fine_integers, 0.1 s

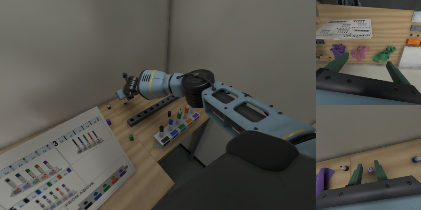R 796 -160 67, 70 12 -70, 17 -99 0, 34. L 464 374 490, 0 0 -100, 0 100 0, 110. Base. Head -31 42. Camera 183 -43 524, 63 -38 -67, -51 -86 0
79605,-15966,6700,-28246,-2402,-11820,3386,46427,37377,49038,-32,31411,-3,11000,0,0,0,-5386,7388

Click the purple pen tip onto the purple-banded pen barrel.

79592,-15963,5068,-28254,-2404,-11818,3386,46429,37373,49030,-32,31414,-4,11000,-11,-21,-1,-5385,7387
